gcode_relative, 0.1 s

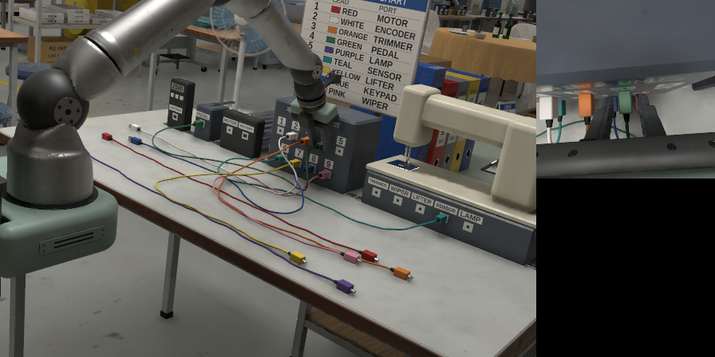R 770 -62 919, 49 0 -87, 0 -100 0, 30. Base. Camera -615 -978 1364, 75 58 -32, 64 -76 14

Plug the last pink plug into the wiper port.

G91 G1 X-10.6 Y-4.2 Z11.0 A0.2 B0.2 C-1.4 S29.8
